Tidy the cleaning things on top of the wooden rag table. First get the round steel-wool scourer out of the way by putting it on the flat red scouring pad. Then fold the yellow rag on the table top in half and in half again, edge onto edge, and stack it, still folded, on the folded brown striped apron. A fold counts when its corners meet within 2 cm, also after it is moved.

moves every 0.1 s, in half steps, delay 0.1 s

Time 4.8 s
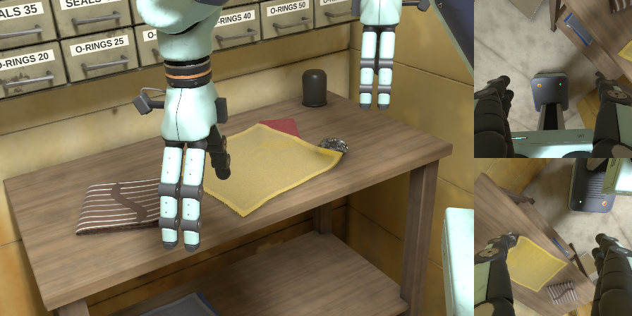C527 R559585488500600500473500404152t500408677i515590678m485590678e623481437 L480598414500600500527500596152t500592677i515409678m485409678e530495348

hold
R499504506500506500500t500504500i500497500m500497500
R499510513500516500500t500507500i500493500m500493500
R495520525500530500500t500510500i500490500m500490500
R492530539500544500500t500510500i500490500m500490500
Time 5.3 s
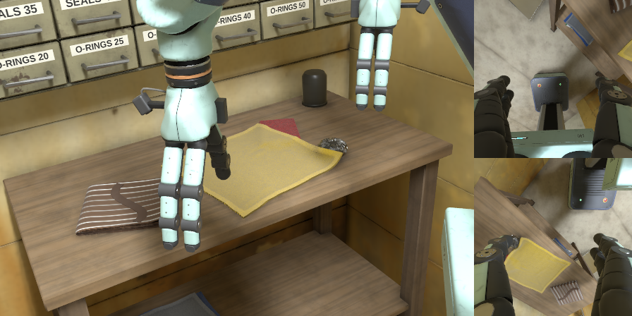C527 R558587490500600500465500407148t500414677i515585679m485585679e622481438 L480598414500600500527500596152t500592677i515409678m485409678e530495348

R492538549500556500500t500509500i500490500m500490500
R491542554500564500500t500507499i500490499m500490499
R491544554501566502500t500506499i500490499m500490499
R491544554501564502500t500506500i500490500m500490500
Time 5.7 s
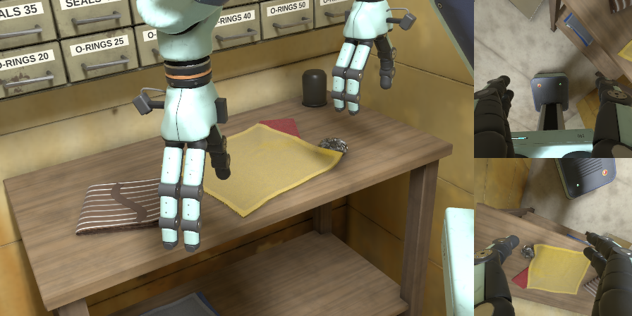C527 R556595501500600499428500430123t500425677i515571678m485571678e615482448 L480598414500600500527500596152t500592677i515409678m485409678e530495348

R491542554503564501500t500507500i500490500m500490500
R491542554503566501500t500508500i500489500m500489500
R491544554501566502500t500508500i500495500m500495500
R490544557501566502500t500508500i500495500m500495500
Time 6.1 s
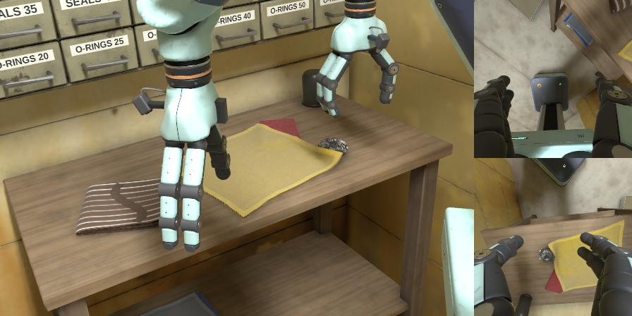C527 R554605513500600500404500473102t500434677i515559678m485559678e608486460 L480598414500600500527500596152t500592677i515409678m485409678e530495348

R492542556500566500500t500508500
R491542554500564500500t500503500i500493500m500493500
R491544554503564501500t500498500i500499500m500499500
R491544554503566501500t500499500
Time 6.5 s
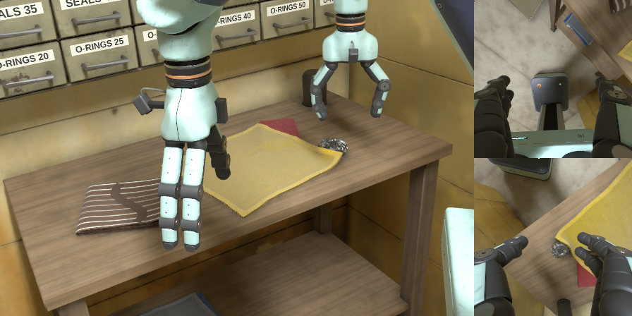C527 R552615525500600499402500521090t500441677i515554678m485554678e602492472 L480598414500600500527500596152t500592677i515409678m485409678e530495348

R491542554501566502500t500502500i500499500m500499500
R489542555501566502500t500504500i500501500m500501500
R491542554502562499500
R492540549502558499500e479536540
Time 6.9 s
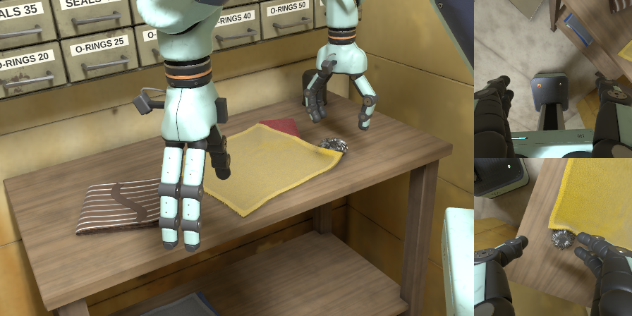C527 R550625538500600500428500570090t500442677i515554678m485554678e594501484 L480598414500600500527500596152t500592677i515409678m485409678e530495348

R492532539501548502500
R497520528501534502500
R498510516503518501500
R498504504503508501500
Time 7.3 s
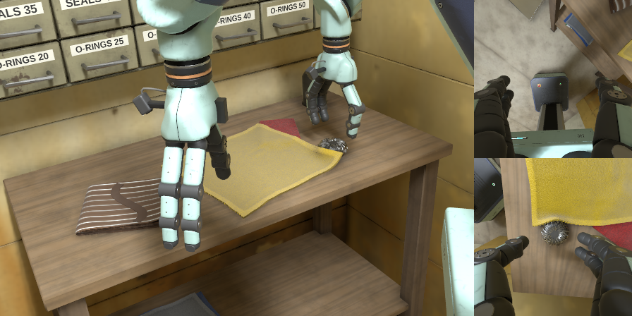C527 R549630545500600500449500586090t500443677i515555678m485555678e592505489 L480598414500600500527500596152t500592677i515409678m485409678e530495348

R500500500
hold
hold
R500506500
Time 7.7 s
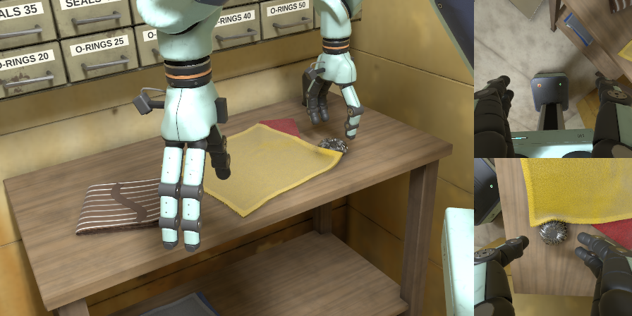C527 R548631545500600501451499587090t500443677i515555678m485555678e591506489 L480598414500600500527500596152t500592677i515409678m485409678e530495348

R500516500
R500534500
R498550501
R498558501
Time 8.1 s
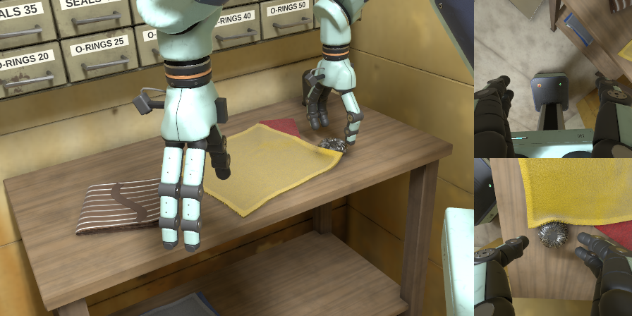C527 R548636545500600501450499587090t500443677i515555678m485555678e590507491 L480598414500600500527500596152t500592677i515409678m485409678e530495348

R501552502
R501538502
R500524500500500500500
R500510500
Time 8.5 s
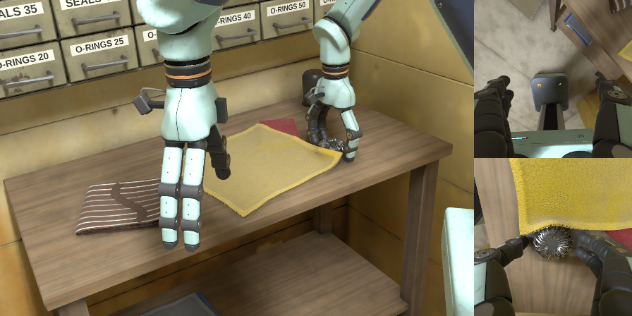C527 R548646546500600501450499587090t500443677i515555678m485555678e587513496 L480598414500600500527500596152t500592677i515409678m485409678e530495348

hold
Ri500501500m500501500
hold
Ri500499500m500499500
hold
R500496500t500503500i500497500m500497500
Rt500507500i500495500m500495500
Rt500509500i500493500m500493500
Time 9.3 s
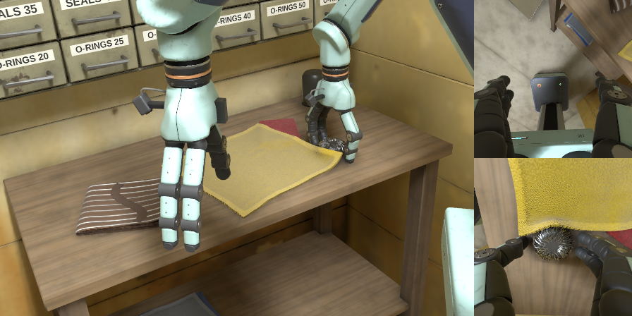C527 R548646546500600501450499587087t500445677i515554678m485554678e587513496 L480598414500600500527500596152t500592677i515409678m485409678e530495348

Rt500509500i500493500m500493500
Rt500501500i500498500m500498500
Rt500501500i500497500m500497500
Rt500503500
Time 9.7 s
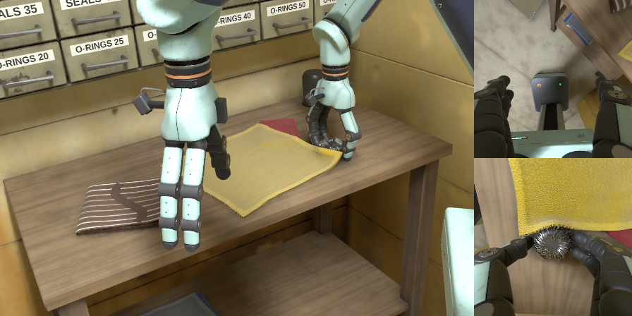C527 R548646546500600501450499587073t500452677i515547678m485547678e587513496 L480598414500600500527500596152t500592677i515409678m485409678e530495348

Rt500507499i500495500m500495500
Rt500502500i500497500m500497500
Ri500499500m500499500
Rt500503500i500497500m500499500
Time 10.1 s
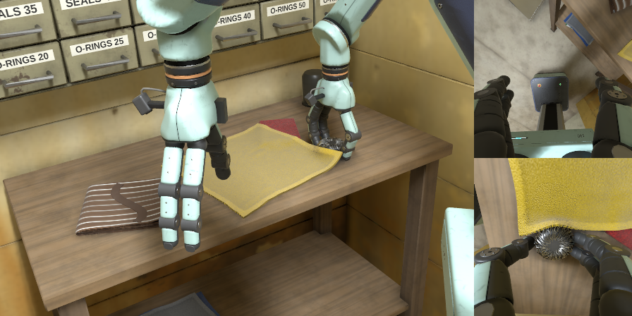C527 R548646546500600501450499587067t500455676i515545678m485544678e587513496 L480598414500600500527500596152t500592677i515409678m485409678e530495348

Rt500507499i500495500m500496500
Rt500509498i500494499m500495499
Rt500507499
Rt500508499i500492499m500494499
R503494501500498500500
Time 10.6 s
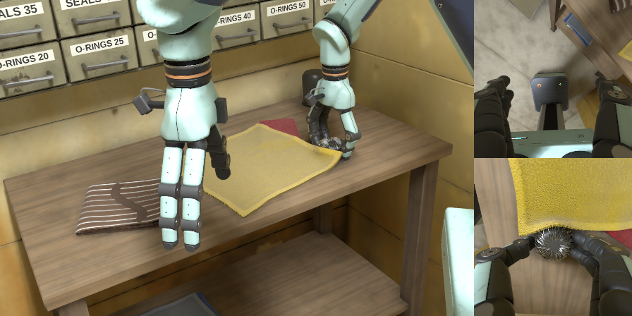C527 R548646546500600501450499587063t500458676i515544678m485542678e587513496 L480598414500600500527500596152t500592677i515409678m485409678e530495348

R505484504i500492499
R505474511503494501500
R503464519506488501500
R494466528508482502500
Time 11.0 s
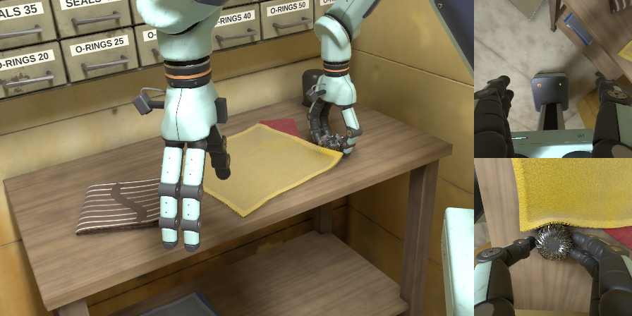C527 R549643547500600501448499586061t500458676i515543678m485541678e588512495 L480598414500600500527500596152t500592677i515409678m485409678e530495348

R484476534510476501500
R475486538513470501500t500508499i500492500m500495500
R469492540513468501500
R467494541516468502500
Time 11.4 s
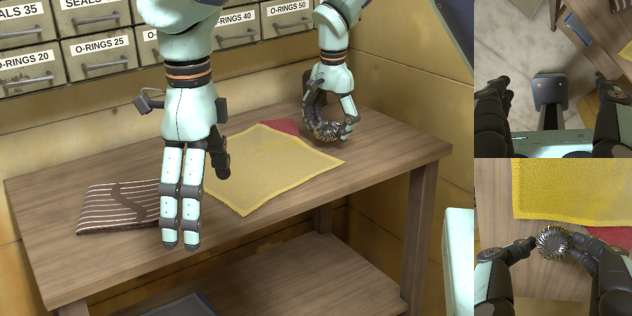C527 R546638554498600509434492575060t500459676i515542678m485540678e589511494 L480598414500600500527500596152t500592677i515409678m485409678e530495348

R467492541516466502500
R467492541516466502500
R468492543516468502500
R470494542516468502500t500508499i500492499m500495499
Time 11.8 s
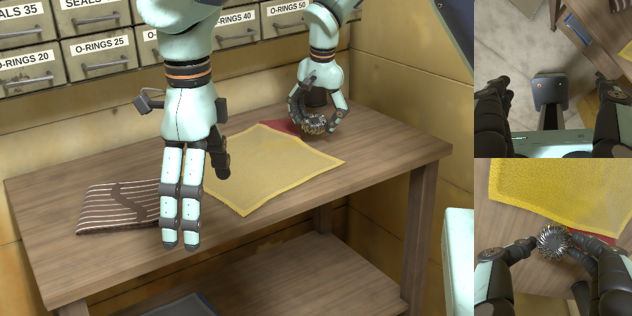C527 R539636563493598518418484555058t500460676i515542678m485539678e587513496 L480598414500600500527500596152t500592677i515409678m485409678e530495348

R470494542516468502500
R470496542516468502500
R470500542516468499500t500506499i500493499
R472504540518468498500t500505499i500495499m500497500
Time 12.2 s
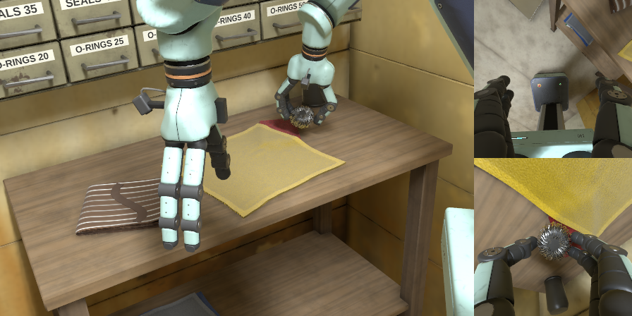C527 R532635573487596526407479531056t500461676i515541678m485539678e587517498 L480598414500600500527500596152t500592677i515409678m485409678e530495348

R472506540517468496500t500504500m500498500
R472506538517470496500t500503500i500496499
R474506537517472496500t500502500m500499500
R480506528515478497500i500497500
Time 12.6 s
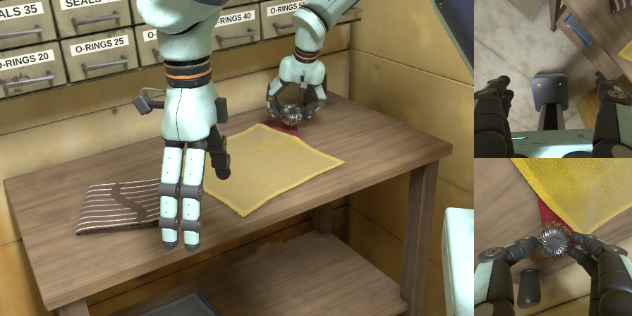C527 R526636582483592534402479506056t500461677i515540678m485539678e585522502 L480598414500600500527500596152t500592677i515409678m485409678e530495348

R487504521511484498500t500502500i500498500m500501500
R492502510506490498500t500501500
R498500504i500498500
Rm500499500
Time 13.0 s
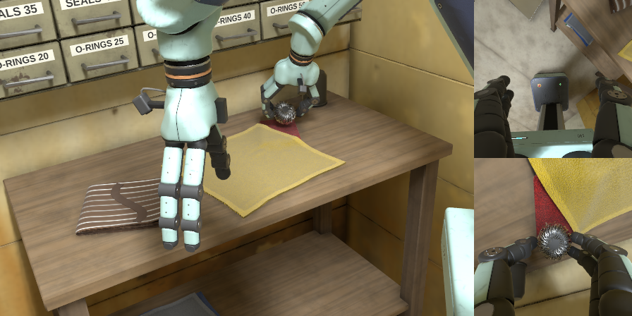C527 R522637587480590538402482491057t500460677i515541678m485539678e584525503 L480598414500600500527500596152t500592677i515409678m485409678e530495348

Rt500503500i500497500
Rm500498500
R500504500t500503499
R498508501t500502499
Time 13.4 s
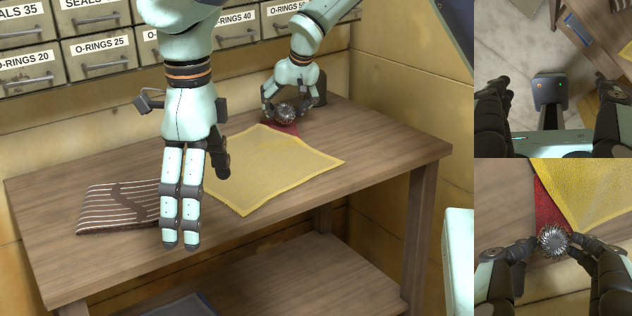C527 R522637587480590539402482491057t500461677i515541678m485539678e583525503 L480598414500600500527500596152t500592677i515409678m485409678e530495348

R498516504m500499500
R498522504t500501500i500498500
R498522504t500502500i500497500
R498516504
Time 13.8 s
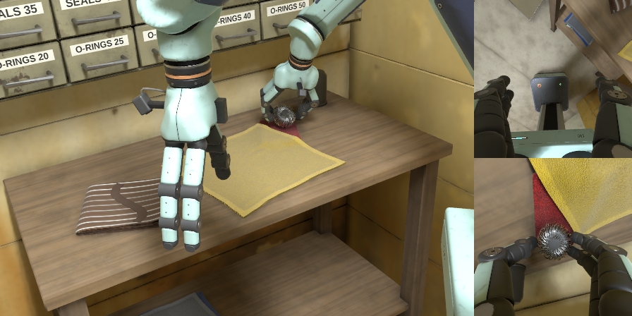C527 R522640587480590539402482491057t500460677i515541678m485539678e582527504 L480598414500600500527500596152t500592677i515409678m485409678e530495348

R498510501t500501500i500499500
Rt500499500i500501500m500499500
Ri500502500m500501500
Rt500498500i500502500
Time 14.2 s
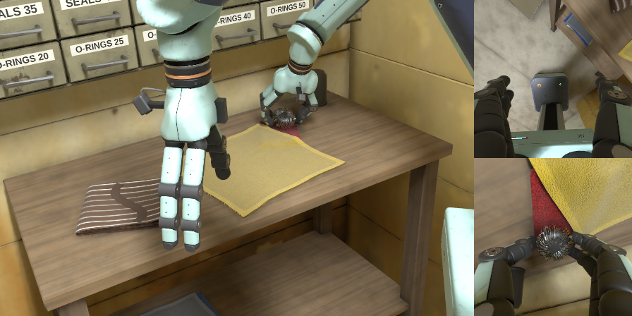C527 R521643588480590539402482491056t500461677i515540678m485539678e582528505 L480598414500600500527500596152t500592677i515409678m485409678e530495348

Rt500498500i500503500m500502500
Rt500497500i500503500m500502500
Rt500494500i500506500m500506500
Rt500491500i500508500m500508500
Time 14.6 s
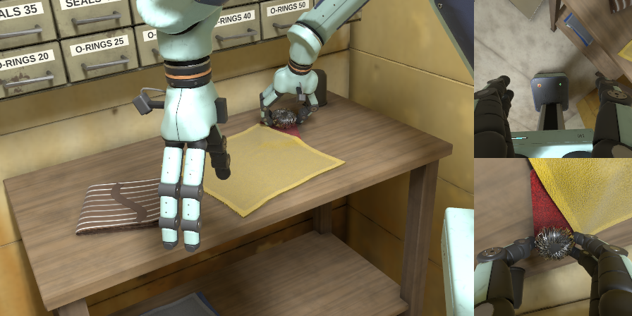C527 R521643588480590539402482491061t500458677i515543678m485541678e582528505 L480598414500600500527500596152t500592677i515409678m485409678e530495348

Rt500490500i500509500m500510500
Ri500505500m500507500
hold
Rt500499500
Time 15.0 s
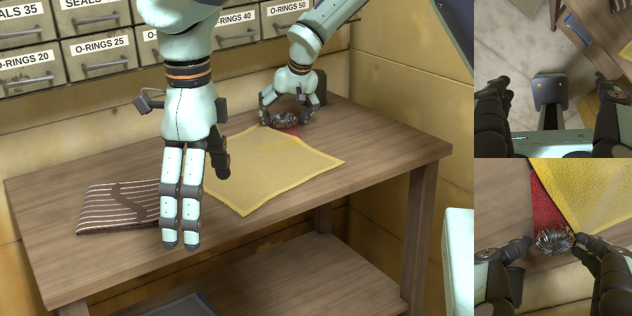C527 R521643588480590539402482491082t500447677i515551678m485551678e582528505 L480598414500600500527500596152t500592677i515409678m485409678e530495348

hold
hold
R504488495t500498500i500502500m500502500 L504504509500496500500t500498500i500502500m500502500
R507474488499496498500t500494500i500506500m500506500 L507508522500492500500t500494500i500506500m500506500
R511456476499490496500t500493500i500507500m500507500 L514516539500484500500t500491500i500509500m500509500
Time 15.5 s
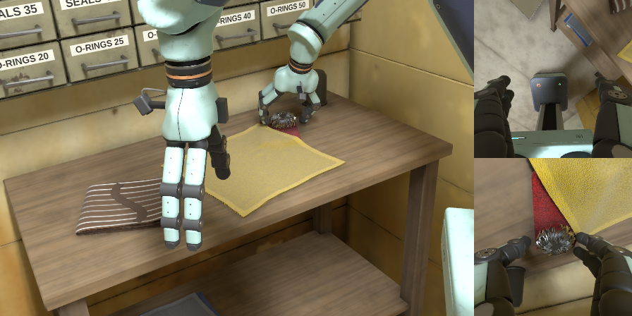C527 R522640587479590538402482490086t500445677i515553678m485553678e583526504 L481599416500600500525500597152t500589677i515412678m485412678e530495350

R516448466499482491500t500499500i500501500m500501500 L518522553500478500500t500490500i500510500m500510500
R519452456497470485500t500498500i500502500m500502500 L523526567500474500500t500490500i500510500m500510500
R519468446495456482500t500496500i500505500m500505500 L527530573500470500500t500492500i500510500m500510500
R518482440494446477500t500491500i500509500m500509500 L527532576501468502500t500494500i500510500m500510500
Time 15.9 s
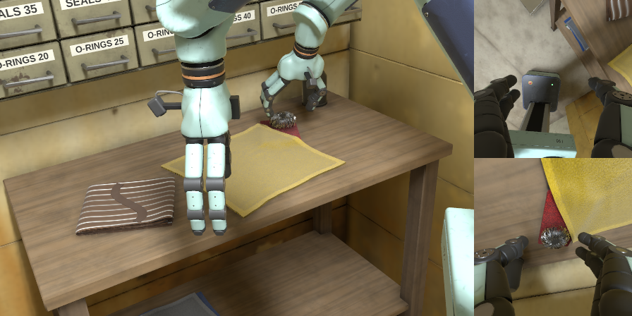C527 R525631579480592534404490473093t500442677i515557678m485557678e587519500 L485604428501600500508500600131t500578677i515424678m485424678e531499359

R517488436495440474500t500491500i500509500m500509500 L527530576501470502500t500494500i500504500m500504500
R518490433494436473500e526486492 L527530576503470501500t500494500i500504500m500504500
R518492433494436473500 L525532574503468501500t500502500
R521496433493436476500 L525530574500468500500t500494502i500510501m500510501
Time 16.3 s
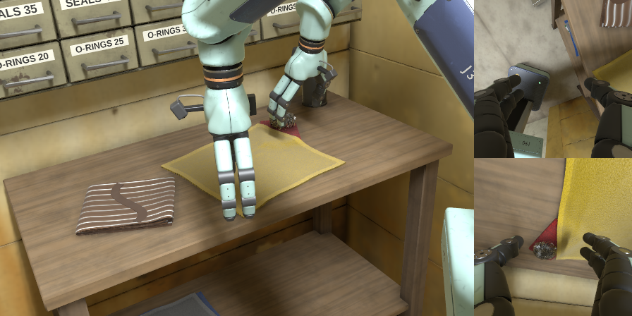C527 R530629563486596522429506430111t500432677i515566679m485566678e595513497 L491611447500600500481500598117t500571677i515432678m485432678e535510376

R519496432493434478500 L527530576500470500500t500501500i500501500m500501500
R522502428492434481500 L527532576501470502500t500497499i500500499m500500499
R524506424494434484500 L525532574503470501500t500495499i500503500m500503500
R526508423494432487500 L524532573503472501500t500485500i500511500m500511500
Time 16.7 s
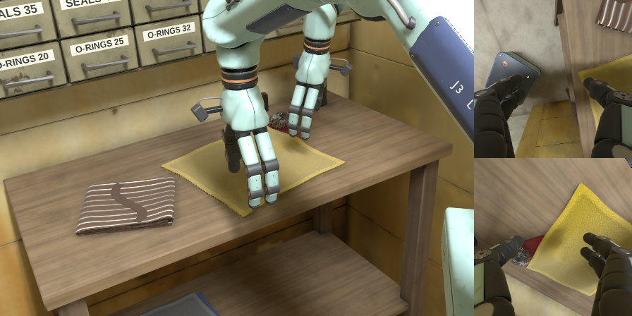C527 R535629547491599513472510405112t500432677i515566679m485566678e598509493 L497618463500600499459501591110t500568677i515435678m485435678e539523390

R527508425492432488500 L522534569503474501500t500500499i500499500m500499500
R525510426492434488500 L522538565503476501500
R524510424493434490500 L519540562503478501500
R522510425493436490500 L517538554501482502500t500503500
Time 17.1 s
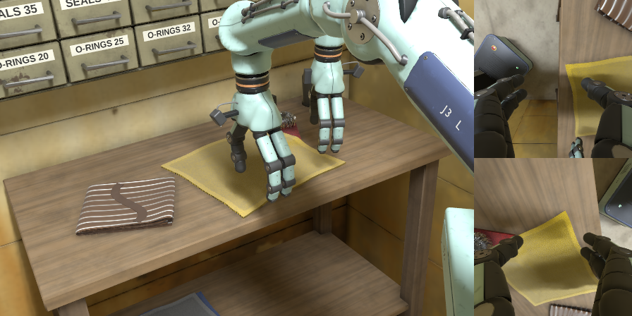C527 R540631533494600506517507402112t500432677i515566679m485566678e601506491 L501625476500600500445500583108t500566676i515436678m485436678e541535398

R521508433493442490500 L514534546501486502500i500498500m500498500
R516506451494456492500 L509526535503490501500
R512504468497472495500 L506516523502492499500
R505500482498486497500 L502506511
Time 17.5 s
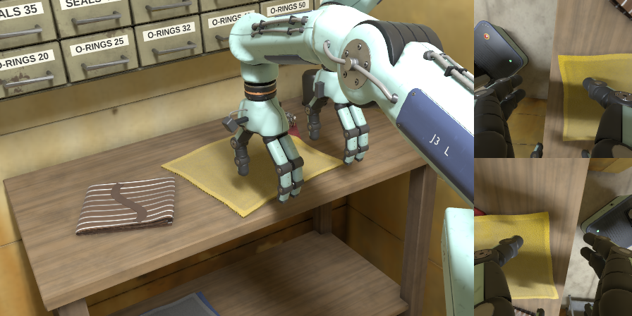C527 R544632520499600501554502416112t500432677i515566679m485566678e603503487 L504632485500600500436500577112t500568677i515434678m485434678e541553405

hold
hold
hold
R498510504 L497510502
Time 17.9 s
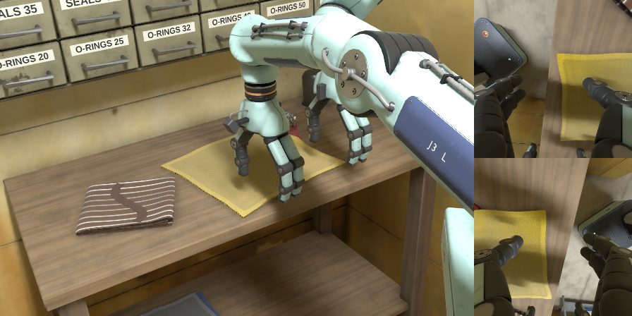C527 R545632519500600501556501417112t500432677i515566679m485566678e603503487 L504632486500600500436500576112t500568677i515434678m485434678e540554405

R494522506e500520522 L496522505501500502500
R492538513 L492540510
R491546516 L493548514503500501500
R492546513497500499500 L493550512503500501500
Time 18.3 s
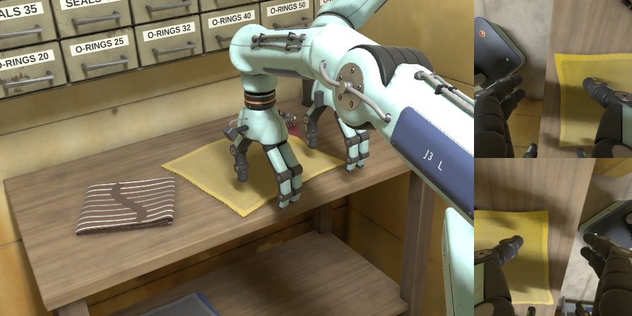C527 R544638521500600500556500417112t500432677i515566679m485566678e602507491 L503638487499600501436499576112t500568677i515434678m485434678e540558406

R493540507 L496540508
R498526504 L498526504
R499514503 L498514501
L498504501
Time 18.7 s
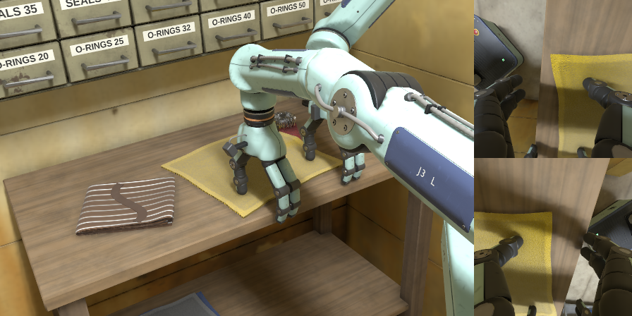C527 R542646523500600499556499417112t500432677i515566679m485566678e600514498 L502646489499600502436498576112t500568677i515434678m485434678e538566407

L500502500
hold
Rt500503500i500500499m500499500 Lt500497500i500501500m500501500
Rt500502500i500501500m500501500 Lt500498500i500499500m500499500
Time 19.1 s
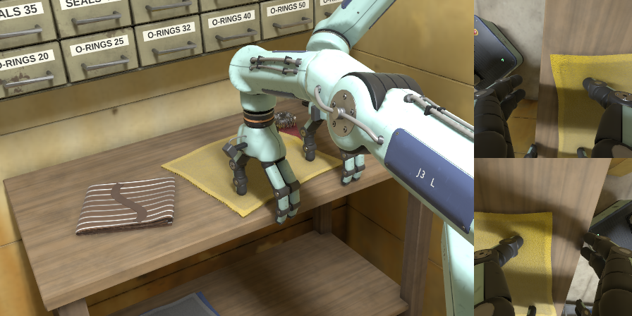C527 R542646523500600500556500417111t500433677i515566678m485566678e600513498 L502646489499600502436498576111t500567677i515434678m485434678e538567407

Rt500505500i500499500m500498500 Lt500495500i500502500m500502500
R502500499500500500500t500501500m500499500 Lt500499500i500501500m500501500
Rt500499500i500500499m500500499 Lt500501500i500499500m500499500
Rt500502500i500498500m500498500 Lt500498500i500502500m500502500
Rt500507500i500495500m500495500 Lt500494500i500505500m500505500
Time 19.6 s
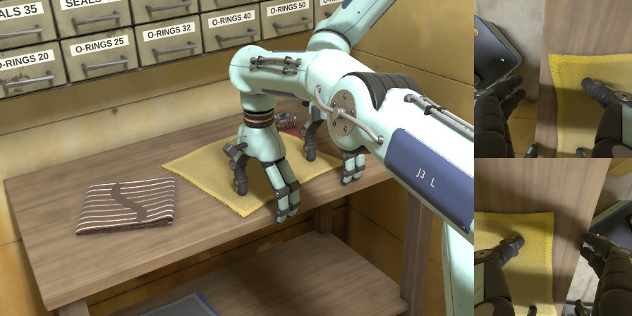C527 R542646523500600500556500417109t500434677i515566678m485565678e600513497 L502646489499600502436498576109t500566676i515434678m485434678e538567407

Rt500501500i500498500m500498500 Lt500492500i500506500m500506500
Ri500499500m500499500 Lt500501500i500501500m500501500
R499500498
Rt500499500i500498500m500498500 Lt500503500i500501500m500501500
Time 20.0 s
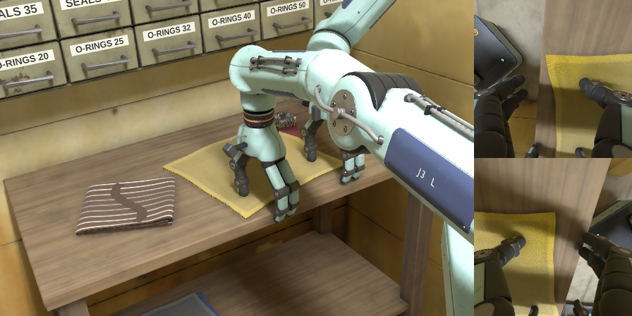C527 R542646523500600500556500417104t500436677i515563678m485563678e600513497 L502646489499600502436498576101t500562676i515438678m485438678e538567407

Rt500503500i500497500m500497500 Li500500499m500500499
Rt500503500 Lt500497500i500503500m500503500
Rt500501500i500499500 Lt500498500i500501500m500501500
R500500500i500499500 Lt500498500i500502500m500502500
Rt500503500i500497500m500497500 Lt500495500i500504500m500504500
Rt500501500i500498500m500498500 Lt500498500i500502500m500502500
Rt500504500i500496500m500497500 Lt500500501
